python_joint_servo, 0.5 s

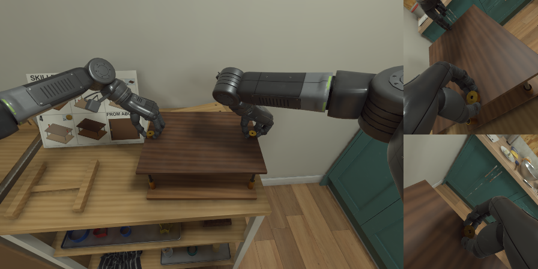R joints 98 19 -107 81 73 -103 134, 537 -163 693, 1 0 -100, 28 -96 1, 18, tips 14 30 124, 23 63 126, 6 64 125, -10 43 56, -22 41 51. L joints 90 39 -94 70 125 -69 -67, 535 170 693, 0 0 -100, 1 100 0, 19, tips 15 -30 124, 23 -63 125, 6 -64 125, -10 -43 56, -22 -42 51. Torso joints 372. Base. Head 0 44. Camera 77 1 1129, 72 0 -69, 0 -100 0
right.servo_j([1.717, 0.332, -1.871, 1.418, 1.276, -1.798, 2.337])
right.gripper.move(0.018)
right.move_thumb(0.014, 0.030, 0.124)
right.move_index(0.023, 0.063, 0.126)
right.move_middle(0.006, 0.064, 0.125)
right.move_ring(-0.010, 0.043, 0.056)
right.move_little(-0.022, 0.041, 0.051)
left.servo_j([1.566, 0.674, -1.638, 1.217, 2.177, -1.202, -1.175])
left.gripper.move(0.019)
left.move_thumb(0.015, -0.030, 0.124)
left.move_index(0.023, -0.063, 0.125)
left.move_middle(0.006, -0.064, 0.125)
left.move_ring(-0.010, -0.043, 0.056)
left.move_little(-0.022, -0.042, 0.051)
torso.move(0.372)
base.move(0.000, 0.000, 0.000)
head.move(0.002, 0.761)

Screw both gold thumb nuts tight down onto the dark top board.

right.servo_j([1.773, 0.562, -1.916, 1.739, 1.047, -1.403, 1.783])
right.gripper.move(0.026)
right.move_thumb(0.014, 0.025, 0.124)
right.move_index(0.023, 0.067, 0.126)
right.move_middle(0.006, 0.068, 0.125)
right.move_little(-0.021, 0.041, 0.051)
left.servo_j([1.680, 0.805, -1.805, 1.537, 1.889, -0.808, -0.402])
left.gripper.move(0.027)
left.move_thumb(0.016, -0.025, 0.125)
left.move_index(0.024, -0.068, 0.125)
left.move_middle(0.007, -0.068, 0.126)
left.move_little(-0.021, -0.041, 0.052)
